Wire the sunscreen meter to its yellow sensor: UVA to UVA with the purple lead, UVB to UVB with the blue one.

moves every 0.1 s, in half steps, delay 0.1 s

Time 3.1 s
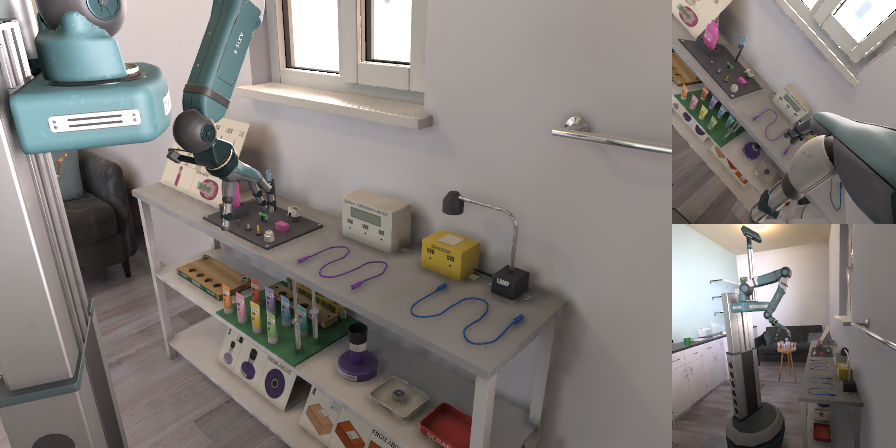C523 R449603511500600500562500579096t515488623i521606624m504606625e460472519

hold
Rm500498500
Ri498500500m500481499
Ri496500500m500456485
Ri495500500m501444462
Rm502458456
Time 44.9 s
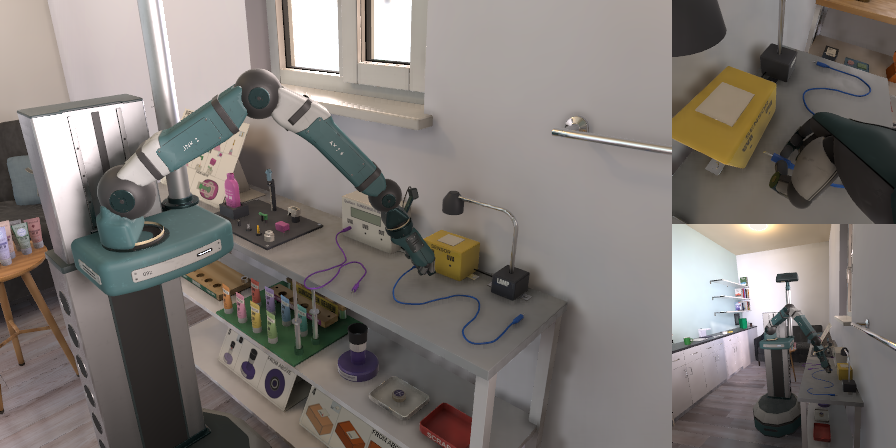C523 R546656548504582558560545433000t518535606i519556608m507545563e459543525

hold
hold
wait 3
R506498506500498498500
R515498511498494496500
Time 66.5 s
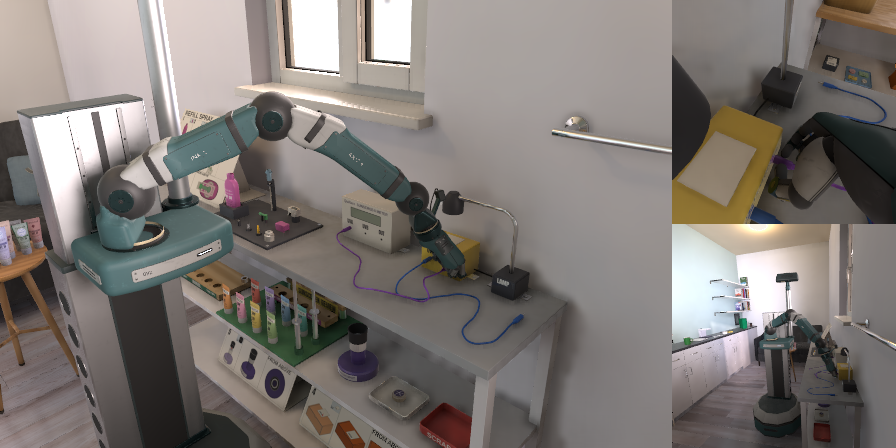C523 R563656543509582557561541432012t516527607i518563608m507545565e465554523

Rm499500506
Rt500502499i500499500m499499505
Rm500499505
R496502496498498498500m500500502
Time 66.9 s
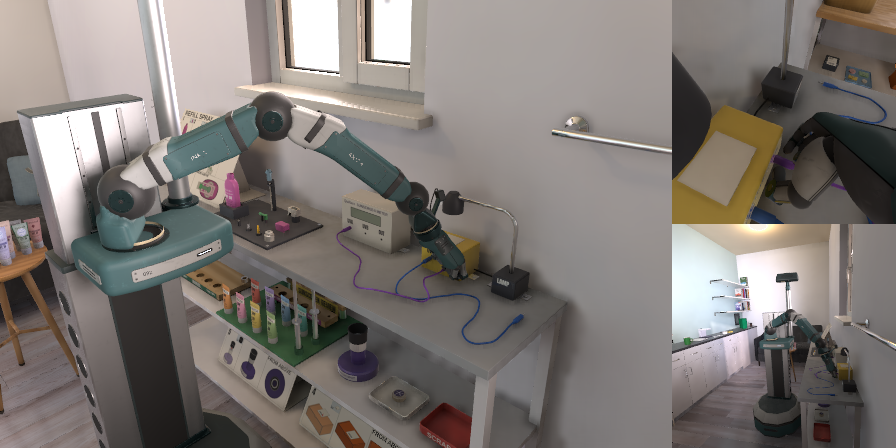C523 R563656543509582557561541432013t517528606i517566608m506544572e465554523

R489502493498496496500m500500502
R487500491498496496500
R489500493498496498500
R496502496498496498500
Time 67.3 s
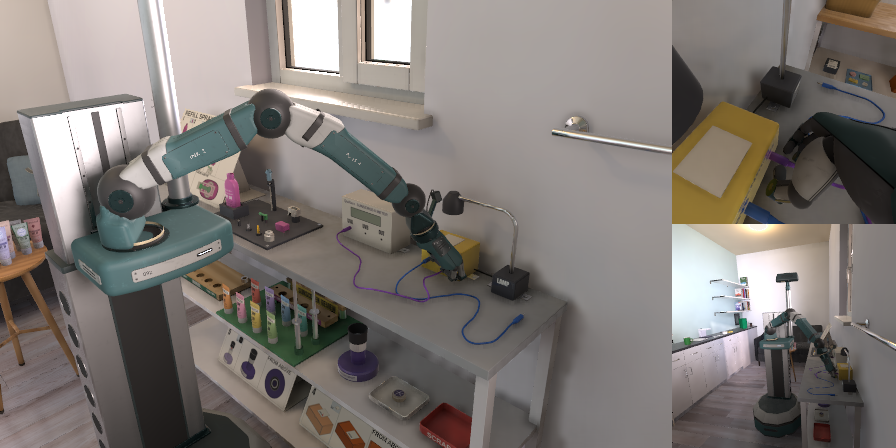C523 R561657542509582556564539433012t517528606i517566608m506543574e464552522

hold
R500500500500500500500
hold
Rt501505500i501495500
hold
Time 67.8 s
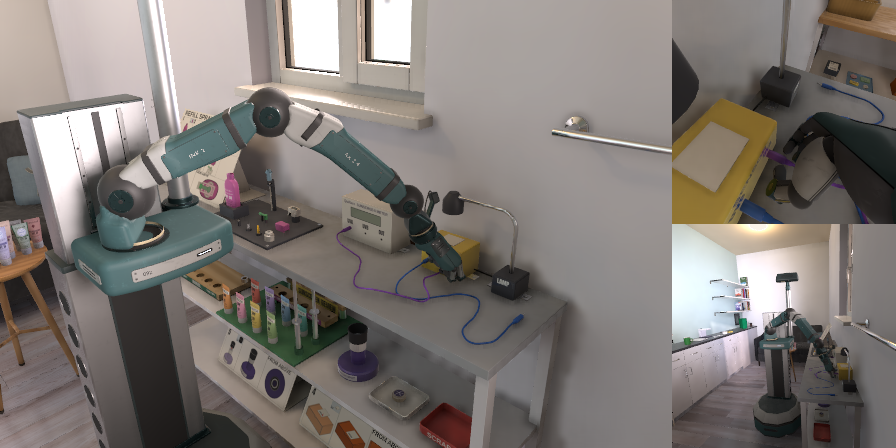C523 R561657541509582556565538434011t517528606i517566608m506543574e464552522

Ri501495500
Rt500502500i500495500
Ri500495500
Rt500501500i501495500
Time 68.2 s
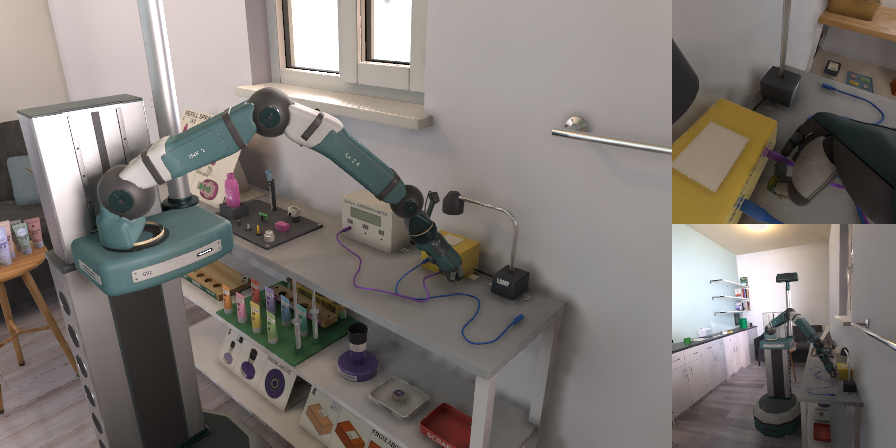C523 R561657541509582556565538434003t518533606i518559608m506543574e464552522

Rt500503500i501495500
Rt500502499i500496498
Rt501511494i502489492m500500497
Rt502518488i504483486
Rt503520487i505481486m500500497
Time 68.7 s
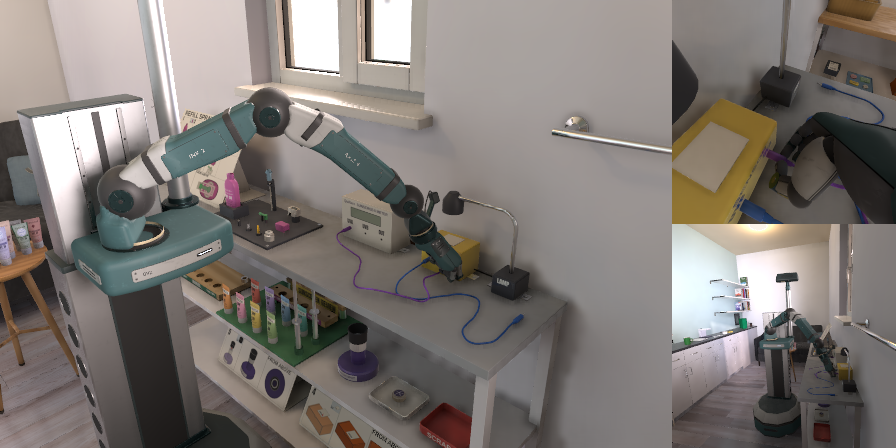C523 R561657541509583556565538434000t518536605i519555607m506544572e464552522

Rt503520488i504480486m500500497
Rt503521487m500500497
Rm500500497
Rm500500497
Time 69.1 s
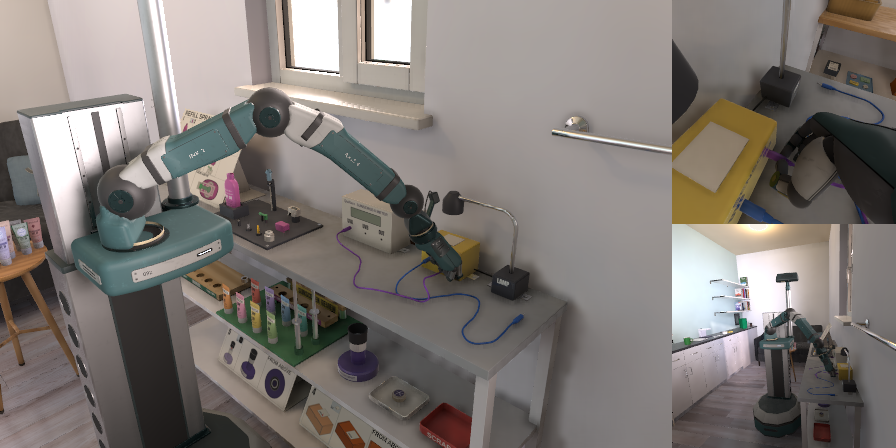C523 R561657541509583556565538434000t518536606i519555608m506544569e464552522

hold
R500498504m500500497
R503498508
R505498512500498500500m500500497
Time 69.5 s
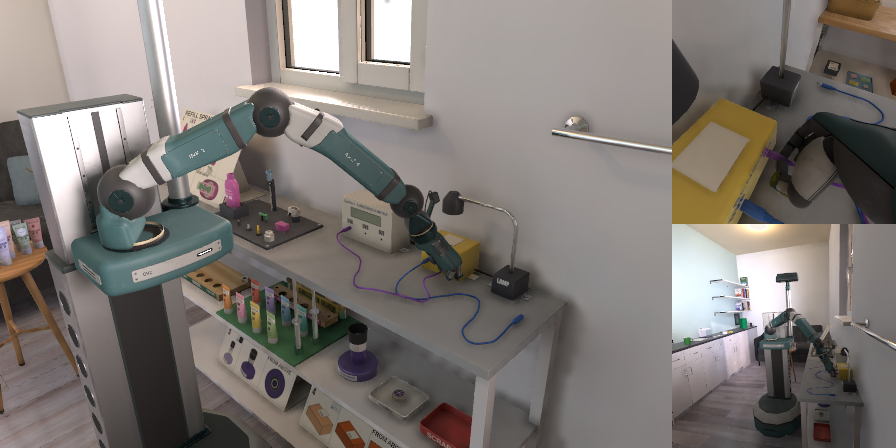C523 R561657541508582556564538434000t518536605i519555608m506544566e464552522

R507496513
R509496515
R511496515500498498500i505479484m500501499
R514496519500496498500
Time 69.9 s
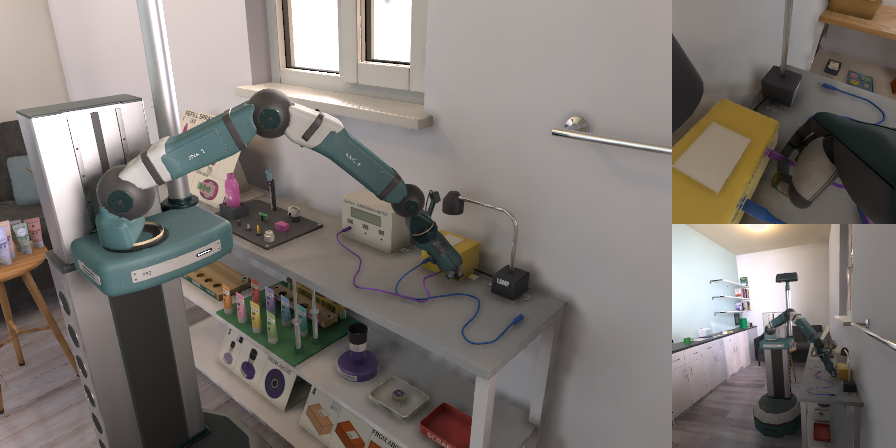C523 R561657542508582556564539434000t516537605i519556608m506544564e464552522

R516496521
R514496521
hold
hold
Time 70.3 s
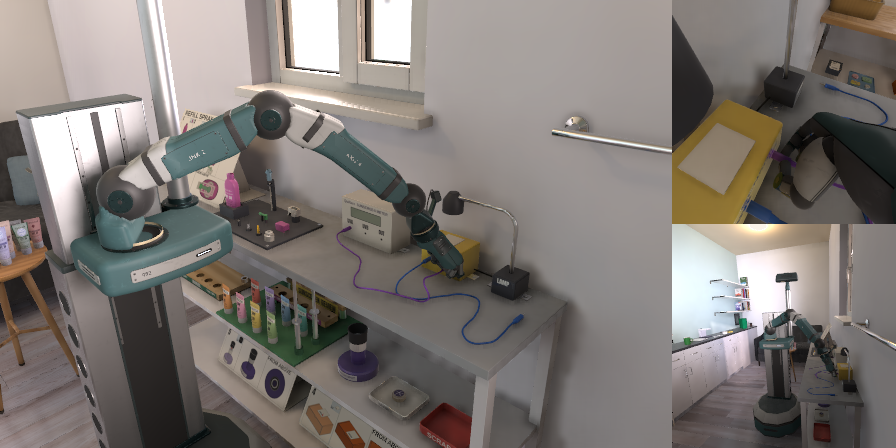C523 R562657543508582556565539434000t514538604i518556608m506545563e465553523

hold
R503496508
R498498498500500498500
R498498496
hold
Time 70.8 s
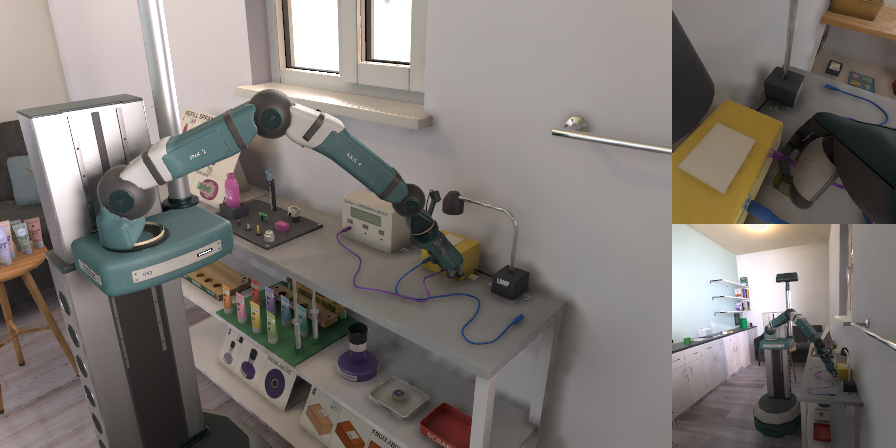C523 R562657543509582556565538434000t515537604i518556608m506545563e464552523

R500498500
hold
R500498500
hold
R500498500500500500500
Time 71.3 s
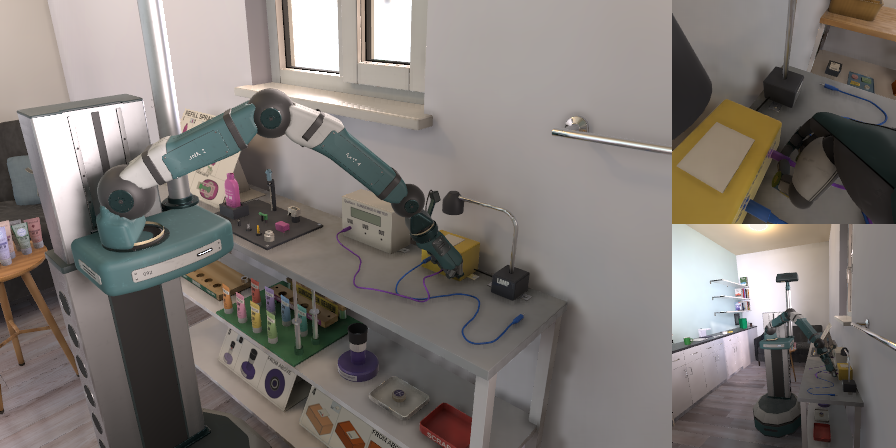C523 R562657543508582556565538434000t516537605i519556608m506545563e464552522

hold
hold
hold
R498498500
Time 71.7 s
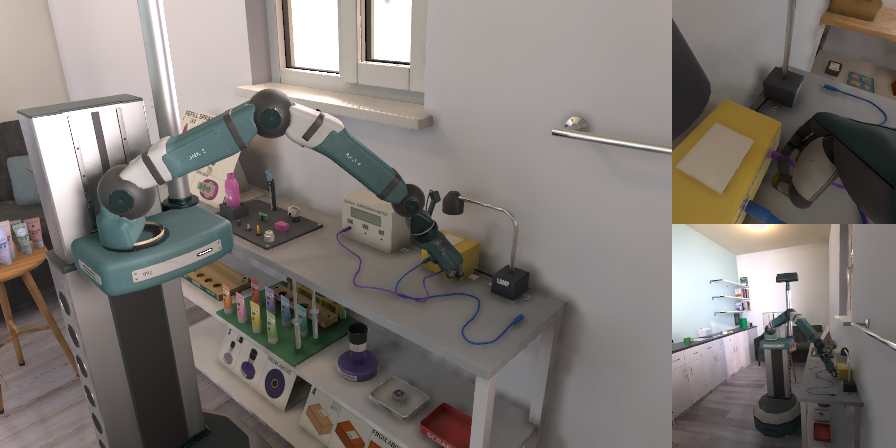C523 R562657542508582556565538434000t516537605i519556608m506545563e465552522

R498496502
hold
hold
Rt502510494i503488493
Rt500500499i500499500
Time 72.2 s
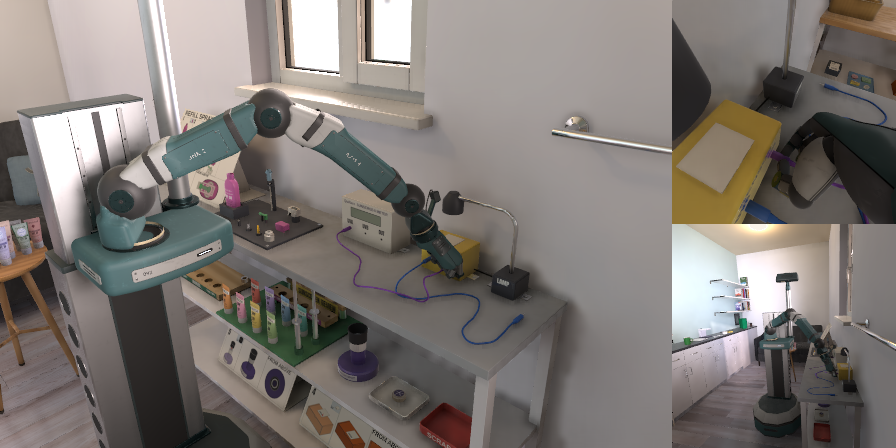C523 R562657543508582556565538434000t516537605i518556608m506545563e464552522

Rt500498500i500502500
Rt501496501i500504500
Rt500489501i499511499m500499503
Rt501489501i499511498m500500506
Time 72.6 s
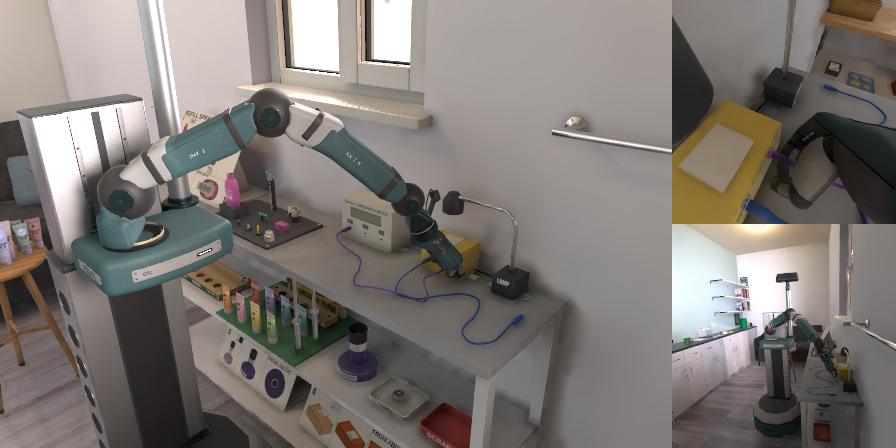C523 R562656543509582556565538434006t516532605i518562609m506544564e464552522

Rt501494501i499508499m500500506
R500500498i500502500m500500506
Ri500499500m500499505
Rm500499504
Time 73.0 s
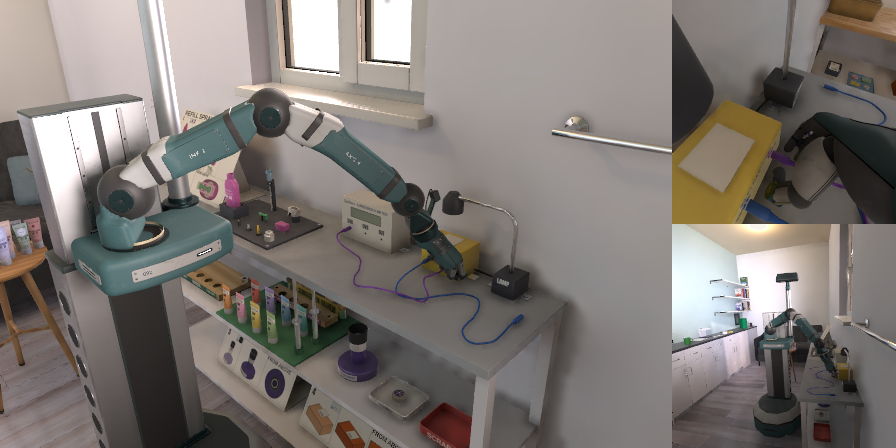C523 R562656543509582556565538434015t517526606i517569608m506544571e464552522

R500492494m500500503
R501476484500502500500
R511466463498504498500
R529466439498504494500
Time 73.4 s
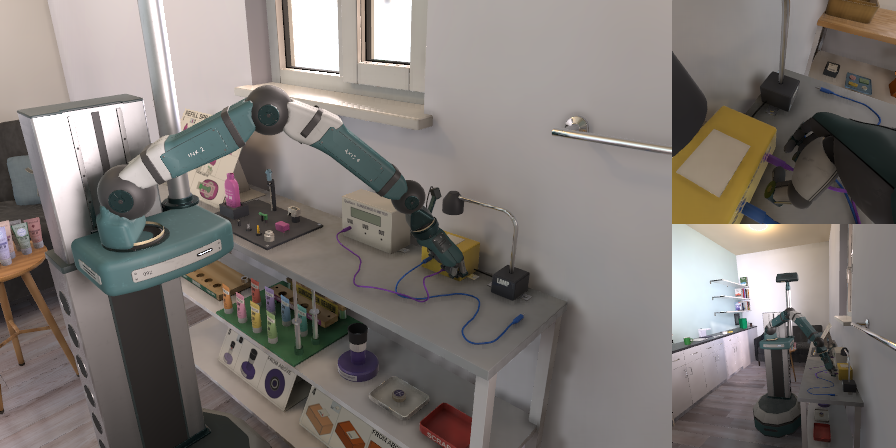C523 R563652538510583555564537433015t517526606i517568608m506544574e463550520

R546476420493500487500
R557488407488494479500
R560496401484490475500
R562498399480490474500
